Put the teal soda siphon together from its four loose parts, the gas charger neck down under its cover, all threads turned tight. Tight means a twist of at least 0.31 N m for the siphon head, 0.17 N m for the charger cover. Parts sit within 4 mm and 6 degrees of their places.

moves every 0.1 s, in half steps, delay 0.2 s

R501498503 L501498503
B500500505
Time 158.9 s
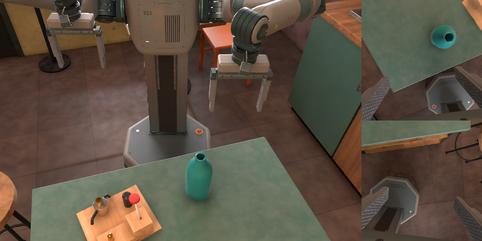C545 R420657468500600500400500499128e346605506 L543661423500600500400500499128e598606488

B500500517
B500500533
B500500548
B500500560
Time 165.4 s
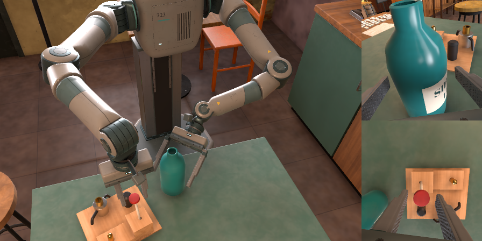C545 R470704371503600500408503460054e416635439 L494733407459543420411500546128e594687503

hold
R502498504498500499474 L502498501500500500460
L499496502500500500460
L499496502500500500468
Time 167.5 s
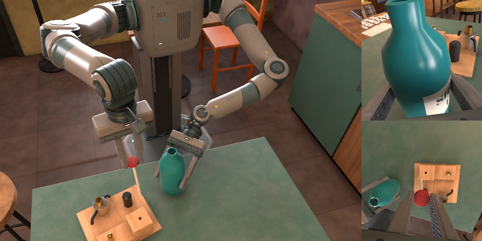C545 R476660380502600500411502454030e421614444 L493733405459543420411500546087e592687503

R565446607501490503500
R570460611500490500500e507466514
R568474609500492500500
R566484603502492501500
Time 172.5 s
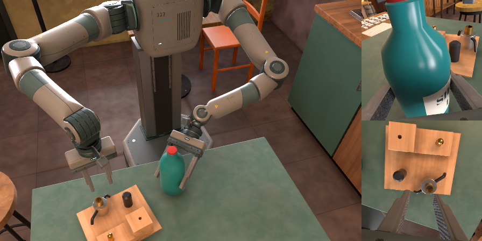C545 R439715386500600501413500451046e383640450 L493733405459543420411500546087e592687503

hold
R501504503
hold
hold
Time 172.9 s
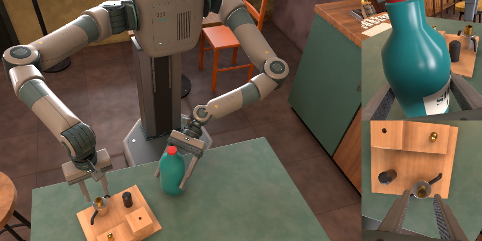C545 R437723385500600500413500451046e382643450 L493733405459543420411500546087e592687503

hold
R501514503
R499532504e508510496
R499550504
R499554504
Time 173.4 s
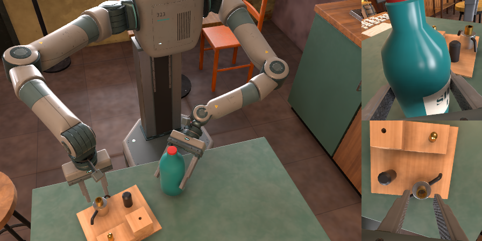C545 R437726385500600500413500451046e382644449 L493733405459543420411500546087e592687503

R499544504
R499530504
R501514503
hold
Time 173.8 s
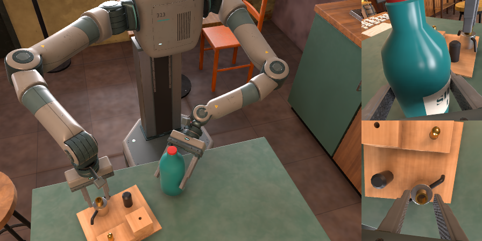C545 R437733385500600500413500451046e383646449 L493733405459543420411500546087e592687503

hold
R501498503498500499471
hold
hold
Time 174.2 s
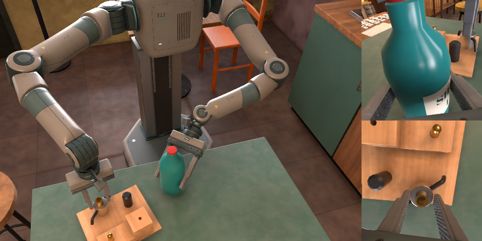C545 R437735385500600500413500451046e383647449 L493733405459543420411500546087e592687503

R501496503500500500500
hold
hold
R502474504
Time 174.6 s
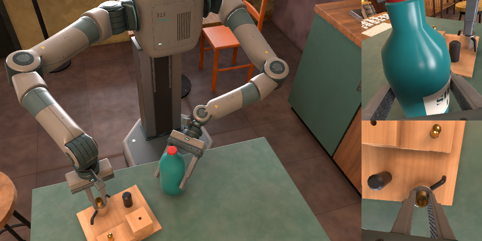C545 R437735385500600500413500451023e383647449 L493733405459543420411500546087e592687503

R502448504
R502412504500496500500
R504388505500490500500
R510370507500486500500e505448503
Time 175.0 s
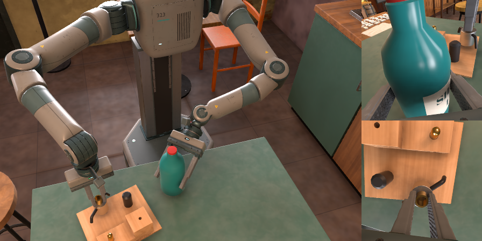C545 R437726385500600499413500450023e382645450 L493733405459543420411500546087e592687503

R518364512500484500500e512444501
R534364518502482501500e524442497
R546370524502480501500e531446494
R565378532502480501500e540448491
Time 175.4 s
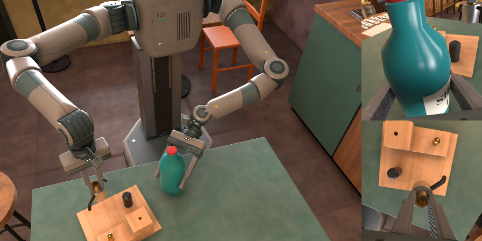C545 R440707387500600500417500444023e382636451 L493733405459543420411500546087e592687503

R579390540500480500500e547450488
R595406545500482500500e552456487
R605422552500482500500e562458484
R616440557500482500500e572464479
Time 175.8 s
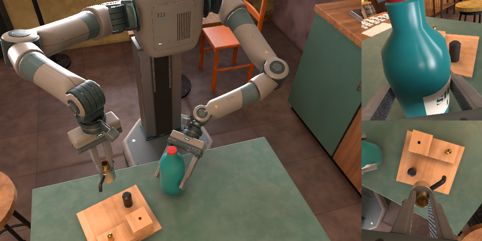C545 R452688392500600500424500435023e388627450 L493733405459543420411500546087e592687503

R622454559500480500500e577468480
R625470561500480500500e582474479
R626480560500480500500e584480480
R622488559501482498500e586484481
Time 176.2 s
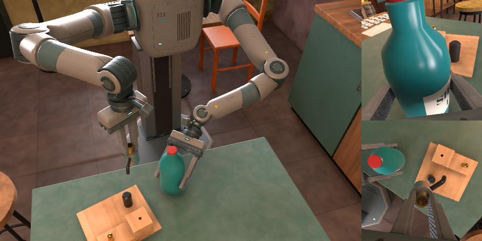C545 R472680401500600500432500427023e400621447 L493733405459543420411500546087e592687502

R613494555501482498500
R594498547500484500500
R573500538500484500500
R546500524
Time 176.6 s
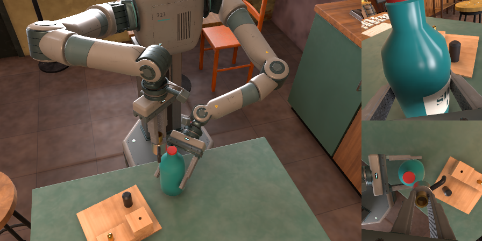C545 R491679409500600500440500420023e413618444 L493733405459543420411500546087e592687502

hold
hold
hold
R501496503
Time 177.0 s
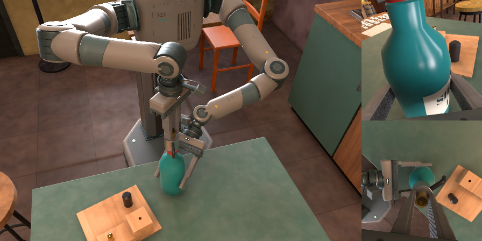C545 R496679412500600500444500417023e417618443 L493733405459543420411500546087e592687502

hold
R501506503
R502520501
R500534500
R502538501
R501536503
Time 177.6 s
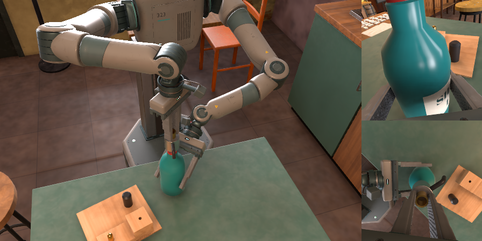C545 R496681412500600500444500417023e417619443 L493733405459543420411500546087e592687502

R501526503
R501516503
hold
hold
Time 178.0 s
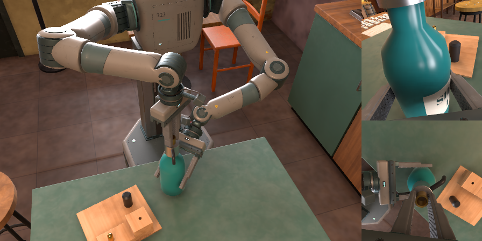C545 R496687412500600500444500417023e417622442 L493733405459543420411500546087e592687502

hold
R501502503500546500500e506492502
R501502503500592500500
R502502504500628500500
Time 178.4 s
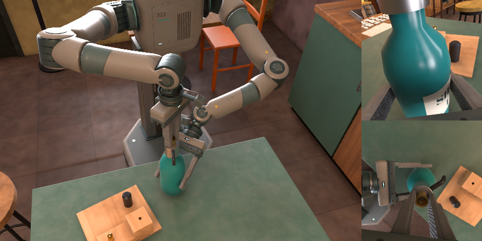C545 R496687412500600500443500418023e417622442 L493733405459543420411500546087e592687502

R502502504501640498500e507482505
R502500501501644498500
R502500501501646498500
R501500503500646500500e508480506
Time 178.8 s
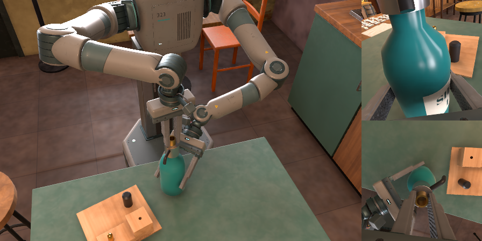C545 R496688412500600500401500484023e417618443 L493733405459543420411500546087e592687503

R502500504500646500500
R502500504498646499500
R501500503498644499500e509476508
R502500501498644499500
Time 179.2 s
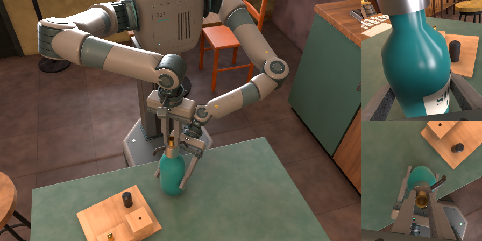C545 R496688412500600500416500554023e418614444 L493733405459543420411500546087e592687503

R502500501498644499500
R502500501498644499500e513472509
R502500501498644499500
R502498501498644499500
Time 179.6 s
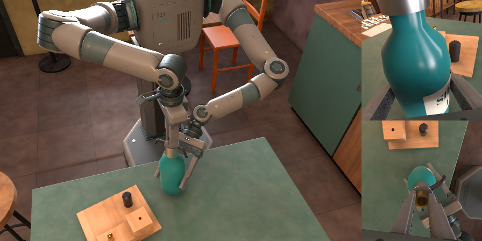C545 R496688412500600500484500599023e419610446 L493733405458543420411500546087e592687503

R501498503498644499500e515470513
R501498503498644499500
R501498503498646499500
R502498501500646500500e523466516
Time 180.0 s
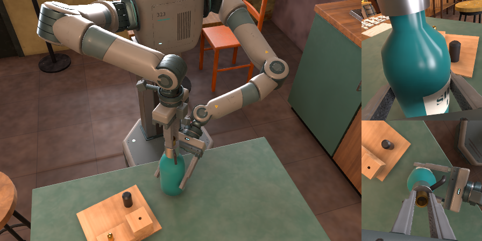C545 R496688412500600500562500578023e421604448 L493733405459543420411500546087e592687503

R502498501500644500500
R502498501500644500500
R502498504500644500500
R502498504500644500500e534462521
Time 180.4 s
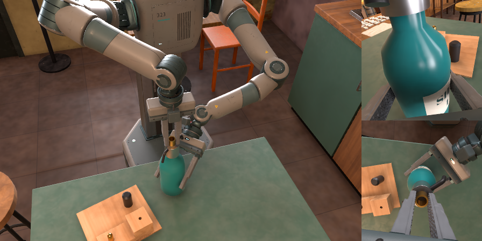C545 R496688412500600500600500496023e424598451 L493733405459543420411500546087e592687502

R502498504500644500500
R501498503500644500500
R501496503500644500500
R501496503500644500500e538472519
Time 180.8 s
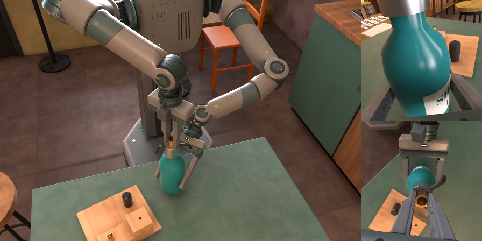C545 R496688412500600500571500430023e429591456 L493733405458543420411500546087e592687503

R501496503500636500500e527484511
R501496503500598500500
R501496503500554500500
hold
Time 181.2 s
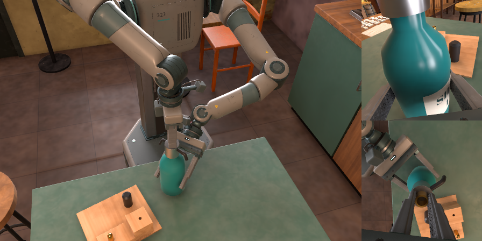C545 R496688412500600500499500400023e433586459 L493733405458543420411500546087e592687502

hold
hold
hold
R501496503500496500511e496516488
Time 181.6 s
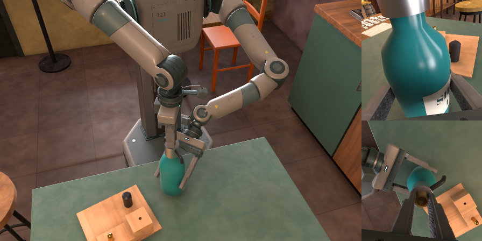C545 R496688412500600500484500401023e433586459 L493733405458543420411500546087e592687502

R502496504500486500500e486526481
R502498504500448500500e459560457
R501500506500406500500e438598438
R497500501500376500500e438606438
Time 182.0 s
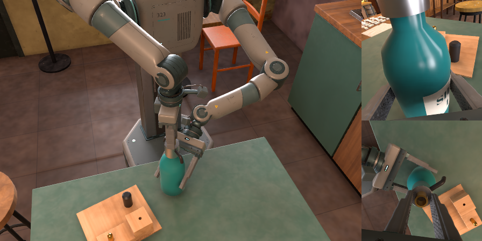C545 R497688412500600500494500400034e430589457 L493733405459543420411500546087e592687503

R496498499498364499500
R498496499498362499500
R501496503498360499500
R502498504500358500500
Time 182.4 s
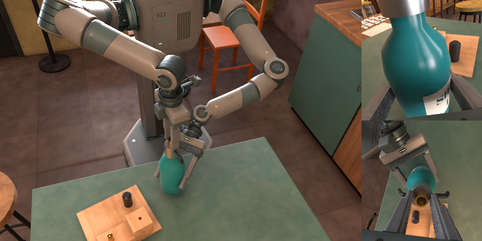C545 R496688412500600500570500429034e421603449 L493733405459543420411500546087e592687503

R501498503499358502500
R501498503500358500500e499532487
R501498503498358499500
R501498503498358499500
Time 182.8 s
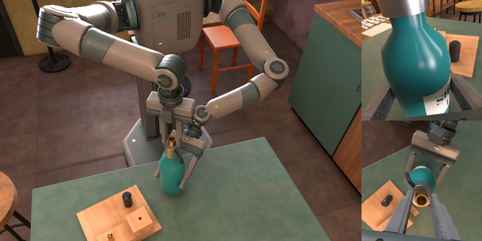C545 R496688412500600500600500493034e419610446 L493733405459543420411500546087e592687503

R502498504498358499500
R502498504500358500500e503528488
R501498506499358502500
R501498503499358502500
